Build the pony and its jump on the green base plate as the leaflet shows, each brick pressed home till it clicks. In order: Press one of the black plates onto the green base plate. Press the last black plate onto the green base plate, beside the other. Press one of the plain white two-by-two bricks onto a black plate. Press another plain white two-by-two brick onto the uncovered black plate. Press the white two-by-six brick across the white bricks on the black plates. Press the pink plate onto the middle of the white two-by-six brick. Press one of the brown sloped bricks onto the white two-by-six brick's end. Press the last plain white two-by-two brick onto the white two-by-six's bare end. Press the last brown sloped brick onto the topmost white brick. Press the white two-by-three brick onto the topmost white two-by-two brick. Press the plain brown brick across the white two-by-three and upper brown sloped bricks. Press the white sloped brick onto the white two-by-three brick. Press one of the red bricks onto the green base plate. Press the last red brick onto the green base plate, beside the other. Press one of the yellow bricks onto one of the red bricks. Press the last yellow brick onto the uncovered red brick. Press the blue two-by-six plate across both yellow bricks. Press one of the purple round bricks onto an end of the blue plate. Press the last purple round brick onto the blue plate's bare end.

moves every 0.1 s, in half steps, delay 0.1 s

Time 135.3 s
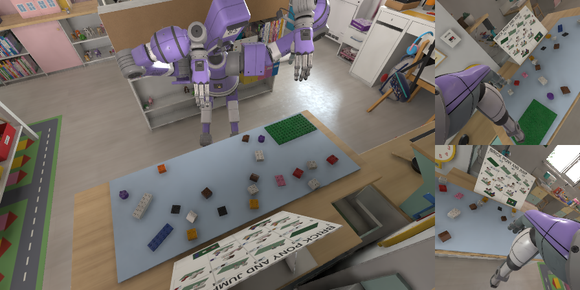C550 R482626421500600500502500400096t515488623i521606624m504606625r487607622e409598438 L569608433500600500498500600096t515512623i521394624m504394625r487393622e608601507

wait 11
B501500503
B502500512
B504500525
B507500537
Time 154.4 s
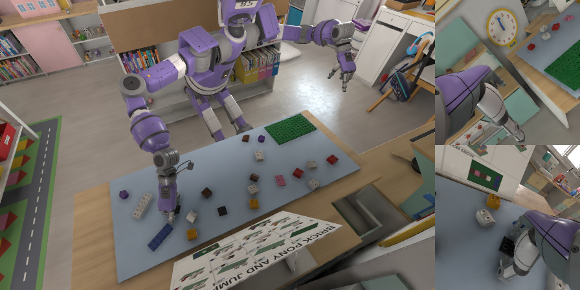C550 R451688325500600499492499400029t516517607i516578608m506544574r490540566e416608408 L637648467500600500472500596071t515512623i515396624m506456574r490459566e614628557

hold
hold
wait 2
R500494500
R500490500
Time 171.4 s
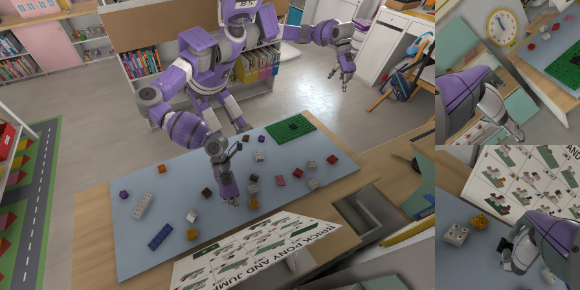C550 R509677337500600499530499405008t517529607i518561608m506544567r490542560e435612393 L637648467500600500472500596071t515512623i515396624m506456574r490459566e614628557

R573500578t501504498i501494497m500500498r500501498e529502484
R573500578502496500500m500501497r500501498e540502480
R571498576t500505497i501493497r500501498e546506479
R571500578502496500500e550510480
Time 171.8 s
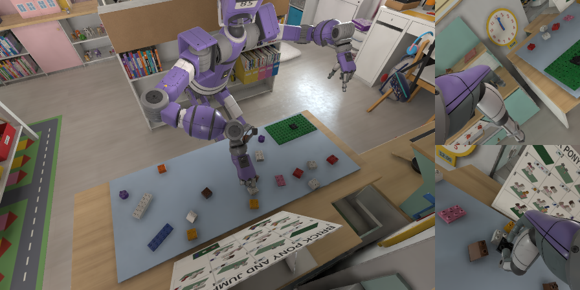C550 R524677354500600500532500405008t518530607i518561608m506545564r490543557e443613389 L637648467500600500472500596071t515512623i515396624m506456574r490459566e614628557

R573498578500496500500m500500499r500500499e560512479
R574498581e570512479
R573500578500496500500
R573500578
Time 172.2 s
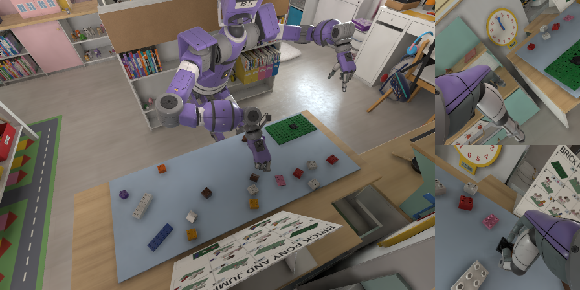C550 R540676371500600499535499406008t518530607i518561609m506545563r490543556e457616385 L637648467500600500472500596071t515512623i515396624m506456574r490459566e614628557

R571498578500496500500
R573498578502496500500e592514494
R572500580502496500500e597508499
R571498578500496500500e594508505
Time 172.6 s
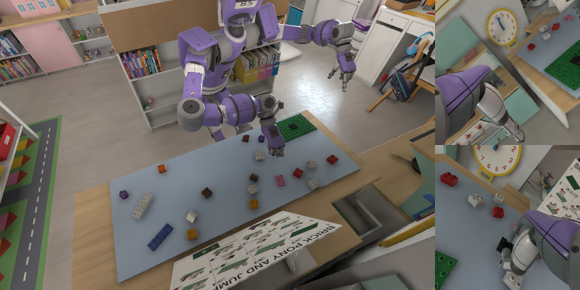C550 R556676388500600500537500407008t518530607i518562609m506545563r490543556e476619384 L637648467500600500472500596071t515512623i515396624m506456574r490459566e614628557

R571498576500496500500e597512513
R571498576e600514522
R571498578500496500500e597512528
R573498578e598510536
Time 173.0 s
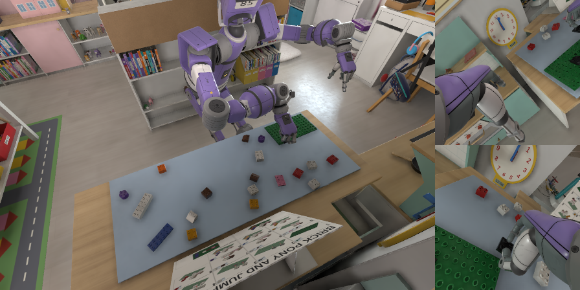C550 R572676405500600500539500408008t518530607i518562609m506545563r490543556e498622388 L637648467500600500472500596071t515512623i515396624m506456574r490459566e614628557

R573498576500496500500e593510541
R572498580t499503498e591510549
R570500580500496498500i502492496e587508554
R569500574t499504497e578504557
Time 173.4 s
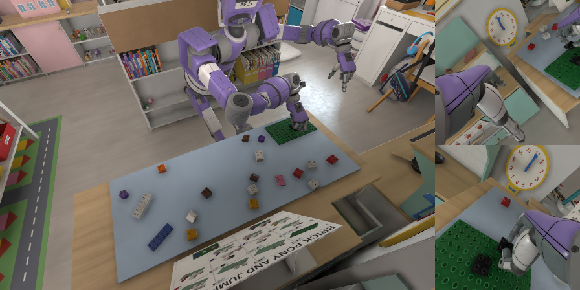C550 R587675423500600500542500409008t518530607i518561609m506545563r490543556e518624398 L637648467500600500472500596071t515512623i515396624m506456574r490459566e614628557

R564504569e571504560
R551516559500498500500
R536528542
R521532524
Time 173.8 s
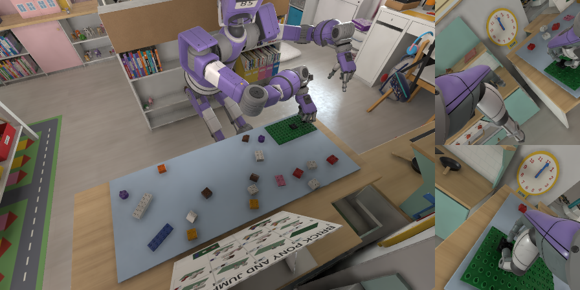C550 R599679435500600500543500410008t518530607i519562609m506545563r490543556e530626410 L637648467500600500472500596071t515512623i515396624m506456574r490459566e614628557

R509528507498498498500
R500518500
hold
hold
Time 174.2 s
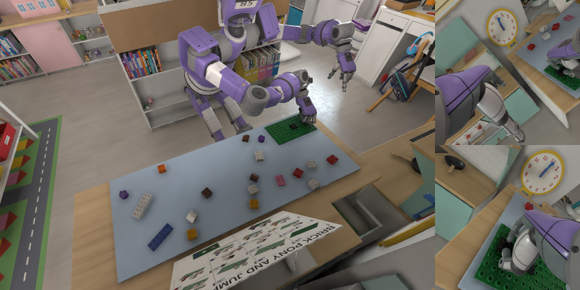C550 R600683436500600499543499410008t518530607i519562609m506545563r490543556e530628411 L637648467500600500472500596071t515512623i515396624m506456574r490459566e614628557

hold
R498500500
R494502499500498500500
R496504499
R498504500500498500500
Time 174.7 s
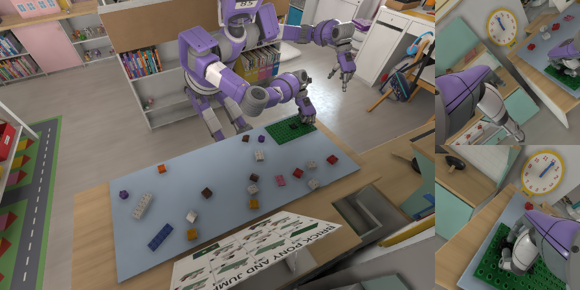C550 R599683436501600499544499410008t518530607i519562609m506545563r490543556e530628411 L637648467500600500472500596071t515512623i515396624m506456574r490459566e614628557

R502504500
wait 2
R500504498
R498504498
R496504499
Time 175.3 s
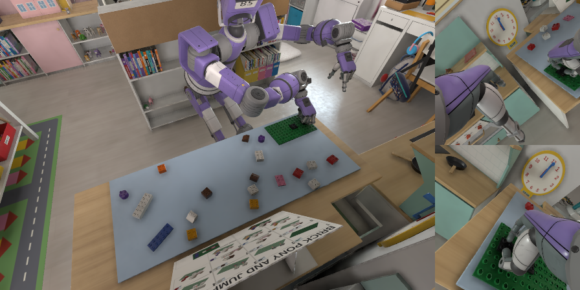C550 R599683436501600499545499411008t518530607i519562609m506545563r490543556e530628411 L637648467500600500472500596071t515512623i515396624m506456574r490459566e614628557

R498504502
hold
R500504502t498503498i501491495
R502506500
R500514500
